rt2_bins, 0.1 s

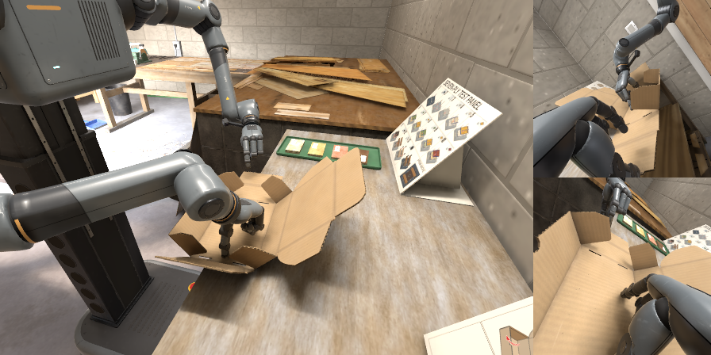R 463 -54 15, 1 1 -100, 34 94 1, 71, tips 17 -13 121, 29 105 124, 6 44 75, -13 40 67. L 386 236 44, 18 -45 -87, -37 79 -48, 30, tips 17 -15 124, 26 -78 125, 6 -44 75, -13 -40 67. Base. Camera 633 -460 454, -22 82 -53, 96 26 0

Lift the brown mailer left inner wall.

0 128 128 128 128 128 128 107 128 128 128 128 128 128 128 128 128 128 128 128 127 127 117 118 123 126 176 128 128 128 128 128 128 128 128 128 128 128 128 128 128 128
